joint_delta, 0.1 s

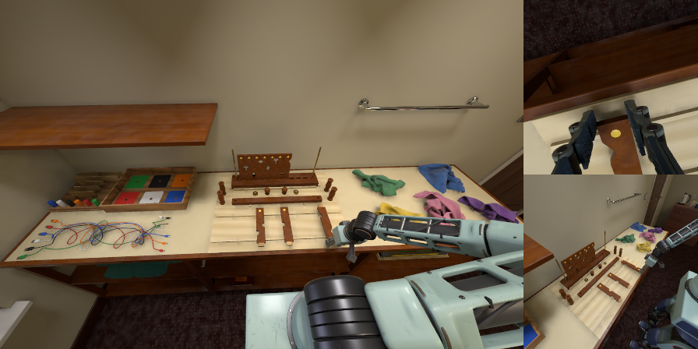R joints 91 67 50 135 -116 37 51, 324 -206 46, 22 0 -97, 0 100 0, 40. Torso joints 454. Base. Camera 2 131 813, 71 -3 -71, -4 -100 0

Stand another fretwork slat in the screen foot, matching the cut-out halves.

R527458536511581463495491 B500500500
